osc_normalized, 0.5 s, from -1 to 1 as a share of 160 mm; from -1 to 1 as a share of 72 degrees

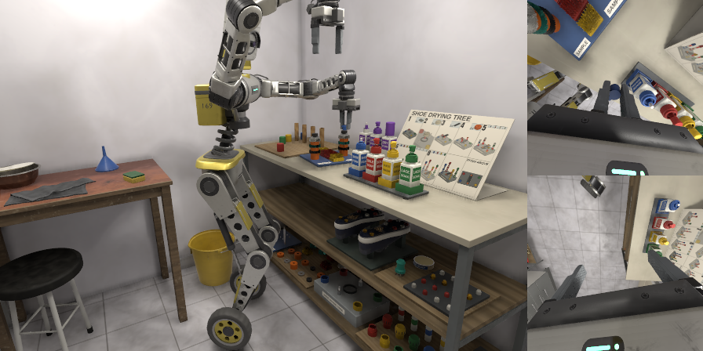R 407 -225 1291, 0 0 -100, 57 82 0, 110. L 482 134 986, -1 0 -100, 86 -51 -1, 18. Base. Camera 425 -1384 1231, -20 93 -30, 98 19 -4

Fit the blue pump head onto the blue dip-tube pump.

[0.000, 0.000, 0.000, 0.000, 0.000, 0.000, -1.00, 0.365, -0.473, -0.033, 0.004, 0.003, 0.113, 1.00, 0.000, 0.000, 0.000]
